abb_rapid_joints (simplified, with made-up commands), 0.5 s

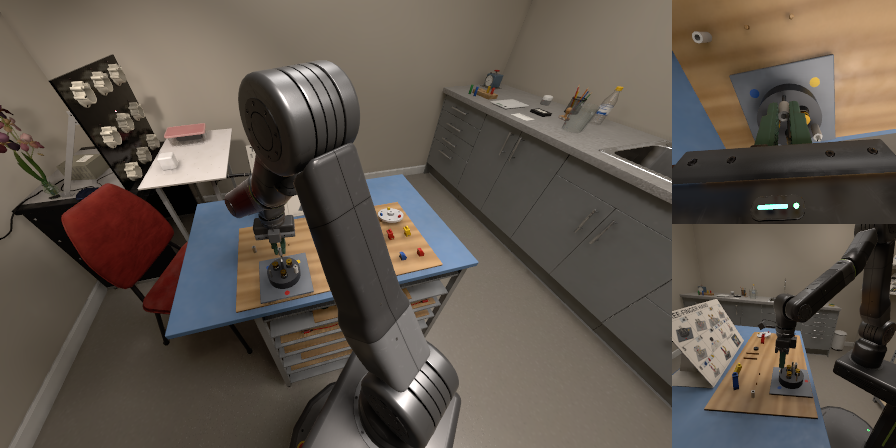R joints -76 38 89 0 53 36, 238 457 97, 0 0 -100, 64 -77 -1, 12. Torso joints 469. Base. Head 31 43. Camera -99 46 675, 62 38 -68, 52 -85 0
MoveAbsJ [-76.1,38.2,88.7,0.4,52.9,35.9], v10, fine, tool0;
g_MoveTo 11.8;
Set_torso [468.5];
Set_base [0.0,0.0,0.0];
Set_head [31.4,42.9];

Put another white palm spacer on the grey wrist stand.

MoveAbsJ [-76.1,39.4,89.3,0.5,51.1,35.8], v30, fine, tool0;
g_MoveTo 0.0;
Set_base [-0.1,0.1,0.0];
